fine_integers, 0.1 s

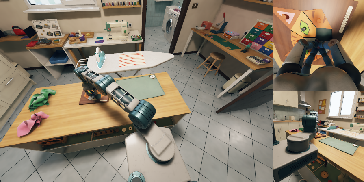R 616 434 53, 0 0 -100, -74 67 0, 7, tips 0 -12 157, 13 0 157, 0 13 157, -13 0 157. Base. Camera 14 147 751, 61 -13 -78, -21 -98 0
61589,43369,5341,-12802,28688,-12,664,0,-1244,15661,1260,0,15694,0,1320,15677,-1300,0,15686,0,0,0

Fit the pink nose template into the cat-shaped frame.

61700,43356,5344,-12666,28742,-10,0,0,-440,15242,-148,0,14919,0,-81,14933,112,0,14910,11,0,-1
